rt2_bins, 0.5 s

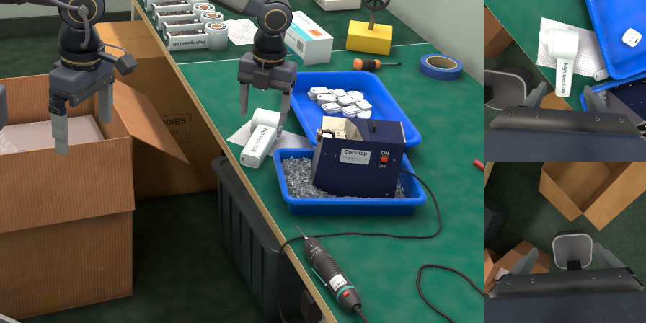R 442 57 231, 0 0 -100, 0 -100 0, 110. L 577 493 100, 0 0 -100, 100 10 0, 75. Camera 1120 -878 903, -33 78 -53, 90 43 7

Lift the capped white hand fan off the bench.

0 128 128 128 128 128 128 0 125 128 73 128 128 128 93
